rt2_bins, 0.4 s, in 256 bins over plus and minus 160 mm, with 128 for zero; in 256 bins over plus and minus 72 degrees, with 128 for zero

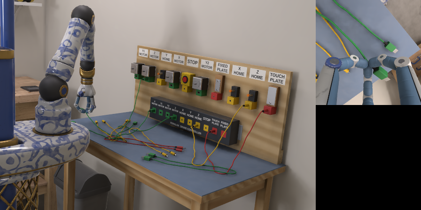R 377 262 62, 0 0 -100, -20 98 0, 2, tips 0 -10 132, 10 4 133, -6 2 133. Base. Camera -687 -1415 582, 66 72 -23, 74 -66 7

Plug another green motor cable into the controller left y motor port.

0 146 98 146 130 125 84 255 128 128 128 127 127 128 129 128 128 128 128 128
